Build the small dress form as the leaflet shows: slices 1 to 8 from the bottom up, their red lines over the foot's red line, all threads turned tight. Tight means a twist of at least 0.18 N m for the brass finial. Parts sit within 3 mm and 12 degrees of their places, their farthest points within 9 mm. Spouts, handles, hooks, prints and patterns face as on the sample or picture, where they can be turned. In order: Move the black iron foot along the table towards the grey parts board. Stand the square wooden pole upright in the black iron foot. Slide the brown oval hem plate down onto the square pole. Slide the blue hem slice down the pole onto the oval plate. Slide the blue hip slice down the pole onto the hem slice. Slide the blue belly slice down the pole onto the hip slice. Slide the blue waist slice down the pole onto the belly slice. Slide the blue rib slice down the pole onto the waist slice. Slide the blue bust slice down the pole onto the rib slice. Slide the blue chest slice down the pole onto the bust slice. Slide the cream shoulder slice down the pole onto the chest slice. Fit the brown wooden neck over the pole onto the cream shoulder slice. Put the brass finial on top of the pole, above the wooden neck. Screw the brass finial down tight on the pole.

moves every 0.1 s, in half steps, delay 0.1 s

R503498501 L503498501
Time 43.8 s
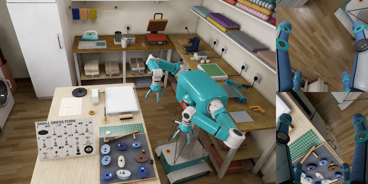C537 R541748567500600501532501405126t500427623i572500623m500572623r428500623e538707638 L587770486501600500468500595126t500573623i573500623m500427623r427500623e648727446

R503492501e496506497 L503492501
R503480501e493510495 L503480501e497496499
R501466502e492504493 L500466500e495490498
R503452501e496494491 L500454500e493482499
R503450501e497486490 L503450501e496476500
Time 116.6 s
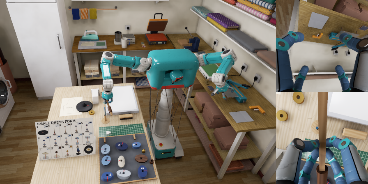C537 R444755563483594528595524478012t500488621i514500622m500514622r488500622e445690621 L669722553556576533418546534085t500548623i549500623m500451623r451500623e677671597

R450454570512430510500
R444468563509430509500e507466581
R439490553507434510500i460500460m501460460
R429518537506436513500
R420542524506438513500
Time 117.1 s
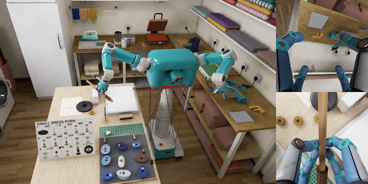C537 R429748579459589518586531539012t500488621i514500622m500514622r488500622e447682640 L669722553556576533418546534085t500548623i549500623m500451623r451500623e677670597

R417558512504442512500
R417568508501446511500
R429558506500456509500
R451540504499468507500m501460460
R474522502499482503500t501528478m501460460
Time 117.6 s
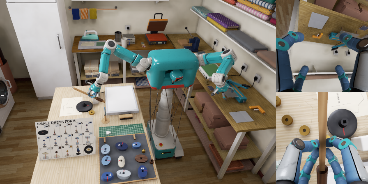C537 R408763581447585498555536575012t500488621i514500622m500514622r488500622e448680643 L669722553556576533418546534085t500548623i549500623m500451623r451500623e677670597

R489508501m501460460
Rm501460460
Rt501528478m501460460
Rt501528478i460501460m501460460
Rt501528478i460501460m502460460r538501462
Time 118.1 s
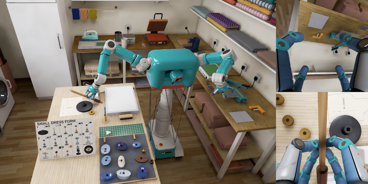C537 R406765581446584495551537578012t500488621i514500622m500514622r488500622e448680643 L669722553556576533418546534085t500548623i549500623m500451623r451500623e677670597

Rt501528478i460501460m502460460
R502498499t501528478i460501460m502460460
Rt501528478i460501460m502460460
Rt501528478i460501460m502460460
Rt501528478i460501460m502460460
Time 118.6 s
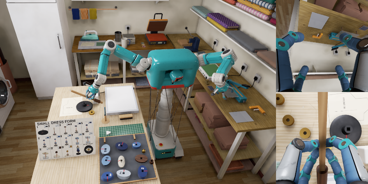C537 R406765581446584495551537578012t500488621i514500622m500514622r488500622e448681643 L669722553556576533418546534085t500548623i549500623m500451623r451500623e677670597

Rt501528478i460501460m502460460r538501463
R499498503t501528478m502460460r538501462
R496496506498500505500t501528478i460501459m502460460r538501462
R490492512497500513500t501528478i460501459m502460460r538501462
R481490521497500521500i460501460m502460460r538501463e502500513
